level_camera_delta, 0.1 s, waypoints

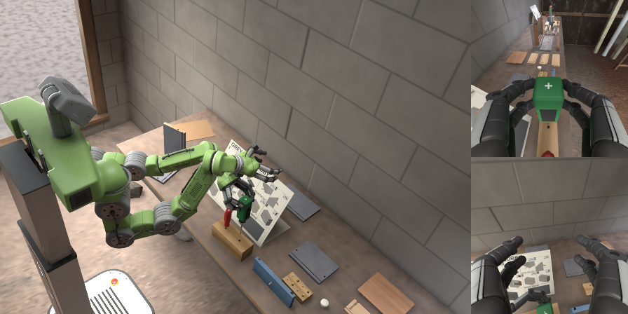R 210 1040 1102, 78 42 46, 51 0 -86, 84, tips 19 -50 147, 18 50 146, -18 50 147, -18 -49 147. L 141 1232 1078, 62 46 -64, -72 0 -69, 35, tips 18 24 146, 18 -27 146, -18 -27 146, -18 24 146. Base. Camera 2340, 6 67 74, 100 -8 0

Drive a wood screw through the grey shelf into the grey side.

R500500501500500501501t500500500i500500500m500500500r500500500 L499492501500500500485t500462480i500551470m500551469r500452470 B500500500
